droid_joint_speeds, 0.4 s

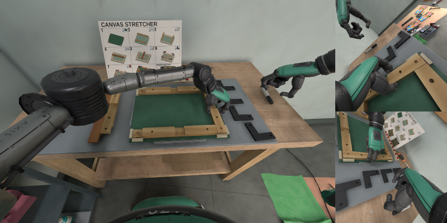R joints 45 87 -40 93 114 -64 -46, 462 -432 133, -1 0 -100, 71 70 -1, 23, tips 16 20 106, 17 73 108, 6 43 74, -10 41 66, -21 39 60. L joints 85 -5 -94 61 100 -48 -30, 459 -230 39, 2 -1 -100, -1 100 -1, 30, tips 15 -24 124, 24 -69 125, 6 -69 125, -10 -43 56, -22 -41 51. Torso joints 291. Base. Head -3 46. Camera 114 -5 462, 64 -4 -77, -5 -100 0

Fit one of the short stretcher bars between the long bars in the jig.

[0.00, 0.00, 0.00, 0.00, 0.00, 0.00, 0.00, 0.76, 0.000, 0.000, 0.000, 0.000, 0.000, 0.000, 0.000, 0.000, 0.000, 0.000, 0.000, 0.000, 0.000, 0.000, 0.000, 0.00, 0.00, 0.00, 0.00, 0.00, 0.00, 0.00, 0.62, -0.009, 0.077, 0.022, 0.005, -0.046, 0.010, 0.002, -0.046, 0.014, 0.000, 0.000, 0.000, 0.000, 0.000, 0.000, 0.000, 0.000, 0.000, 0.000, 0.00, 0.00]
